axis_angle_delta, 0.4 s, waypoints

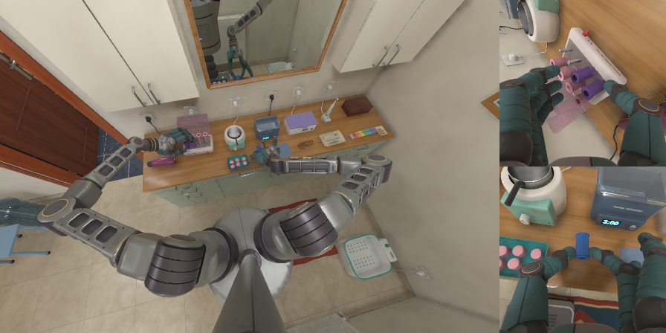R 625 -242 81, 70 3 -71, 13 -99 8, 28, tips 0 -31 231, 37 132 229, 0 25 234, -37 133 228. L 793 283 121, 36 -60 -71, -36 61 -70, 100, tips 0 66 232, 37 -62 235, 0 -62 235, -37 -62 235. Camera 34 -14 1164, 41 -10 -91, -23 -97 0

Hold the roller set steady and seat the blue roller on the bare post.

right position: 0.6 3.8 3.8; rotation: 0.65 0.25 -0.71 16.8; gripper: 1.4; thumb: 0.0 1.6 -0.5; index: 0.0 -0.9 0.4; middle: 0.0 -2.3 -0.9; ring: 0.0 -0.9 0.4
left position: -0.1 0.0 -0.4; rotation: -0.70 -0.71 0.08 0.3; gripper: 10.6; thumb: 0.0 0.6 0.0; index: 0.0 0.0 0.0; middle: 0.0 0.0 0.0; ring: 0.0 0.0 0.0
